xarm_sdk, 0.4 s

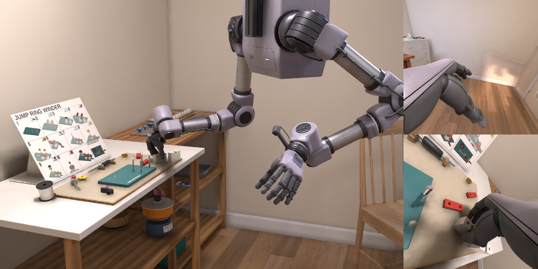R 324 -466 42, -29 -11 -95, 36 -93 0, 31, tips 15 24 125, 23 70 125, 5 69 125, -11 40 66, -27 38 60. L 243 364 164, 72 -6 -69, -24 -95 -17, 96, tips 15 12 123, 26 -105 124, 5 -106 125, -16 -106 122, -40 -102 103. Base. Camera 794 1479 619, -31 -92 -24, -95 33 -2
right.set_servo_cartesian([323.8, -465.9, 42.4, 179.9, 18.0, 21.1])
right.set_gripper_position(270)
right.move_thumb(15.3, 24.0, 124.6)
right.move_index(22.5, 69.8, 125.2)
right.move_middle(5.0, 69.3, 125.3)
right.move_ring(-11.3, 40.1, 66.1)
right.move_little(-27.0, 37.6, 59.6)
left.set_servo_cartesian([243.0, 363.6, 164.3, -165.8, -44.8, -24.3])
left.set_gripper_position(850)
left.move_thumb(15.0, 12.0, 123.1)
left.move_index(25.9, -105.4, 124.4)
left.move_middle(5.0, -106.2, 125.3)
left.move_ring(-16.1, -106.4, 121.7)
left.move_little(-39.7, -102.0, 103.2)
base.move(0.0, 0.0, 0.0)

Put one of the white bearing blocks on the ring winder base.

right.set_servo_cartesian([323.8, -465.8, 42.6, 179.9, 18.0, 21.1])
right.set_gripper_position(155)
right.move_thumb(15.3, 31.7, 124.6)
right.move_index(22.4, 63.5, 125.3)
right.move_middle(5.0, 62.4, 125.3)
right.move_ring(-11.2, 40.1, 65.4)
right.move_little(-26.9, 37.6, 58.9)
base.move(0.1, -0.3, 0.0)
